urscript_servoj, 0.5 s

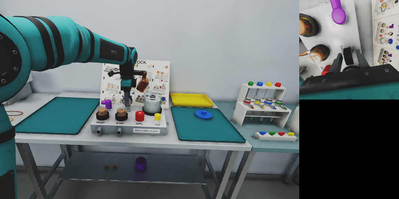R joints 32 9 94 0 77 75, 640 -359 100, 0 0 -100, 95 -30 0, 42. Camera -76 -241 436, 86 -29 -41, -30 -95 4
servoj([0.5571, 0.1492, 1.6394, 0.0045, 1.3501, 1.3162])
rq_move(157)

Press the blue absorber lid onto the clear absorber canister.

servoj([0.6238, 0.1719, 1.4878, 0.0038, 1.4801, 1.2502])
